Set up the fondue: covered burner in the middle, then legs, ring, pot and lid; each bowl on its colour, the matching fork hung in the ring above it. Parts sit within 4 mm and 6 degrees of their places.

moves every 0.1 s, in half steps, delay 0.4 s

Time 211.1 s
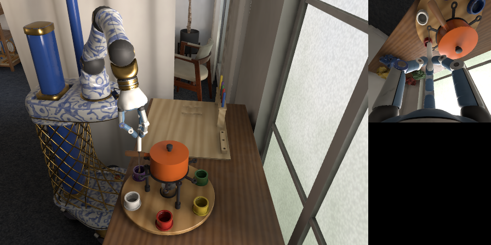C533 R470625426519597483594487530009t500488646i512506646m490505646e430559513

R500508500t501514492
R500510500t501514492
R500510500t501514492
R500510500t501514492
R500510500t501514492
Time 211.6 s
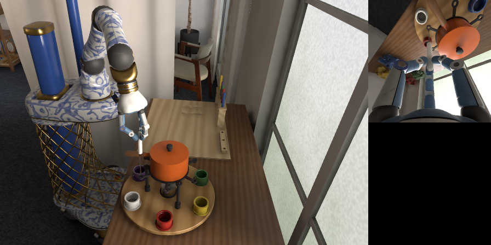C533 R470627426520596483594486530009t500488646i512506646m490506646e430559513

R500508500t501514492
Rt501514492
Rt501514492
Rt501514492m513493492
Rt501514492
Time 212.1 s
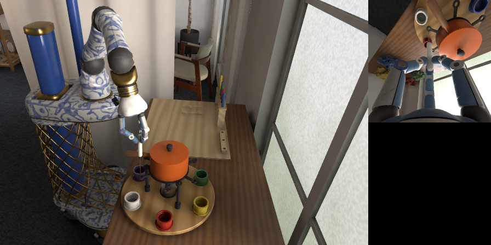C533 R470630426520596483594486530009t500488646i512506646m490506646e430560512

R501504502t501514492
R499520503t501514492
R499536503t501514492
R498548501t502514492
R498552501t502514492
R498554501t502514492
R499552503t502514492
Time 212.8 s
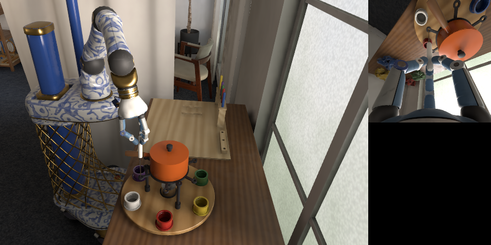C533 R470633426520596483594486530009t500488646i512506646m490506646e430560512

R501552502t502514492
R501548502t502514492m513493493
R498536501t502514492
R498524501t502514492
Rt502514493i480487486
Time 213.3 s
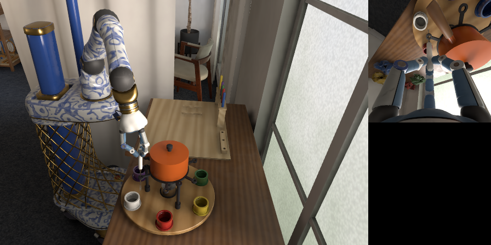C533 R470647426520596483594486530009t500488646i512506646m490506646e432563510

Rt502514493
Rt502514493
Rt502514492i480487485
R500500500t501510495i487491491m509495495
Rt500502499i497498498m502499499
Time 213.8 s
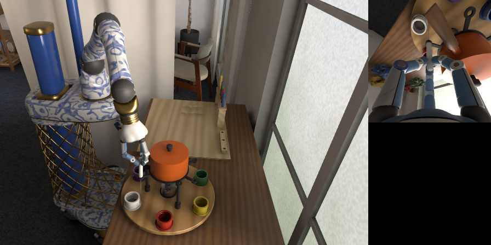C533 R470654426520596483594486530009t500488646i511506646m490506646e432564509

Rt500499500i501500500m499500500
Rt500498500i501500500m499501500
Rt500498500i501501500m498501500
Rt500498500i501501500m498501500
Rt500498500i502501500m498501500
Ri501501500m497502500
Rt500499500i501501500
Rt500499500
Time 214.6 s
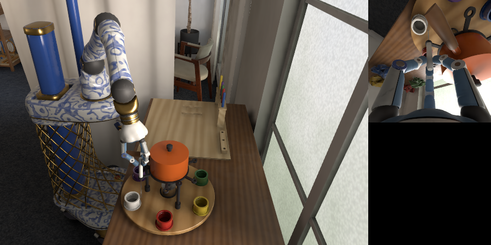C533 R470654426520596483594486530014t500485646i514508647m488507646e432564509

R500492500t500496500i503502500m496502500
R500470500t500496500
R502450506i503502500m497502500
R508442520
R518448540
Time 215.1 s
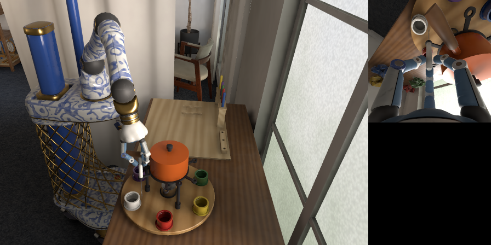C533 R470654426520596483594486530020t500482646i516509647m484509646e432564509

R533462566500496500500
R542474589500494500500
R549486599502492499500
R549494599502490499500
R551498600502488499500
